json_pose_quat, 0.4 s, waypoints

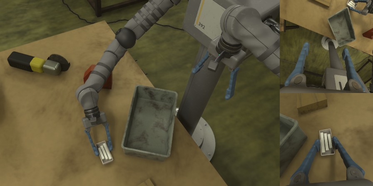R 671 12 743, 19 71 -68, 97 -25 0, 46. L 358 211 1192, 0 0 -100, 6 -100 0, 124. Camera 954 470 1898, -42 -42 -80, -77 63 8
{"right": {"position": [0.671, 0.012, 0.743], "rotation": [0.243, -0.727, -0.560, -0.315], "gripper": 0.046}, "left": {"position": [0.358, 0.211, 1.192], "rotation": [0.001, 1.000, 0.031, 0.000], "gripper": 0.124}}

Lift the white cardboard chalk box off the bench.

{"right": {"position": [0.661, 0.023, 0.823], "rotation": [0.281, -0.705, -0.586, -0.284], "gripper": 0.045}}
